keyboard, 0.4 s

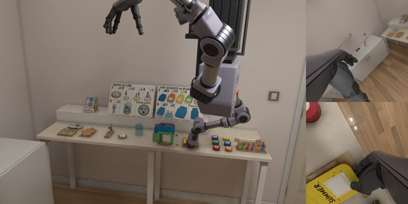R 309 886 1832, -26 60 76, -1 78 -62, 13, tips 15 33 125, 22 61 125, 5 61 126, -11 40 65, -27 38 58. L -98 30 983, 0 100 0, 93 0 -37, 96, tips 15 12 123, 26 -105 124, 5 -106 125, -16 -106 122, -40 -102 103. Base. Camera 1783, 1 29 96, 100 -2 0

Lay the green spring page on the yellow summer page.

R> a3 r16 s20 i7 l1 x1
